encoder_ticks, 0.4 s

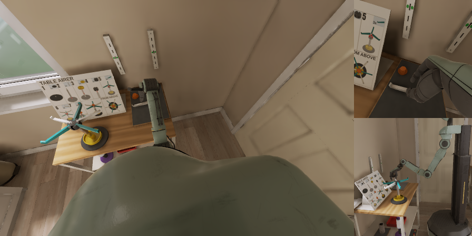R joints 17 23 100 14 -85 15, 707 -94 107, 10 33 -94, 94 -35 -2, 9, tips 20 36 148, 21 76 150, 8 52 90, -14 48 79. Torso joints 548. Base. Camera 89 -33 772, 45 -25 -86, -49 -87 0
2236,2313,3183,2202,1084,2213,9,20,36,148,21,76,150,8,52,90,-14,48,79,548,0,0,2048

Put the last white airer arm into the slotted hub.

2261,2306,3123,2205,1155,2195,9,20,36,148,21,77,150,8,52,90,-14,49,79,548,0,0,2048
